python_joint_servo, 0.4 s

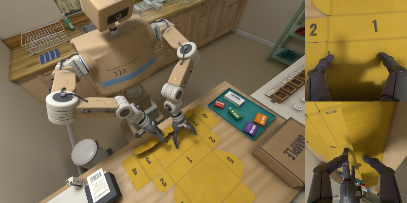R joints 105 14 -122 105 -35 -21 0, 468 -45 910, 45 37 -81, -89 18 -42, 37, tips 0 -31 147, 0 23 144. L joints 93 -5 -114 68 -59 -19 -105, 537 55 866, 51 0 -86, 2 -100 1, 110, tips 0 65 146, 0 -62 147. Torso joints 498. Base. Camera 717 -183 1609, -55 25 -80, 54 83 -12
right.servo_j([1.829, 0.250, -2.132, 1.826, -0.607, -0.366, 0.005])
right.gripper.move(0.037)
right.move_thumb(0.000, -0.031, 0.147)
right.move_index(0.000, 0.023, 0.144)
left.servo_j([1.617, -0.086, -1.989, 1.188, -1.038, -0.338, -1.831])
left.gripper.move(0.110)
left.move_thumb(0.000, 0.065, 0.146)
left.move_index(0.000, -0.062, 0.147)
torso.move(0.498)
base.move(0.000, 0.000, 0.000)

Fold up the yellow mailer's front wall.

right.servo_j([1.823, 0.245, -2.138, 1.818, -0.606, -0.379, 0.001])
right.gripper.move(0.045)
right.move_thumb(0.000, -0.033, 0.146)
right.move_index(0.000, 0.032, 0.148)
left.servo_j([1.611, -0.095, -1.998, 1.176, -1.042, -0.330, -1.842])
left.gripper.move(0.095)
left.move_thumb(0.000, 0.060, 0.146)
left.move_index(0.000, -0.061, 0.147)
